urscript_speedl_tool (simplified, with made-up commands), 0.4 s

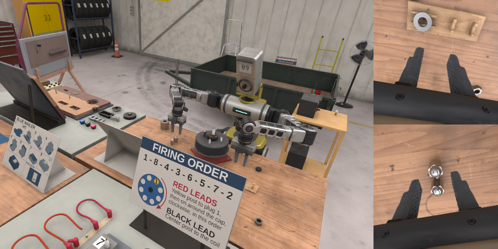R -24 783 1356, -1 100 0, 89 1 -45, 44. L 308 714 965, 0 100 0, 82 1 -57, 36. Base. Camera 865, 3 47 88, 100 -6 0

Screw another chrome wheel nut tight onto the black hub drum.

right: speedl(in_tool([-0.001, -0.001, 0.079, 0.00, 0.00, 0.00]), a=5)
right: rq_move(153)
left: speedl(in_tool([0.000, 0.000, 0.000, 0.00, 0.00, 0.00]), a=5)
left: rq_move(172)
set_base([0.000, 0.000, 0.000])
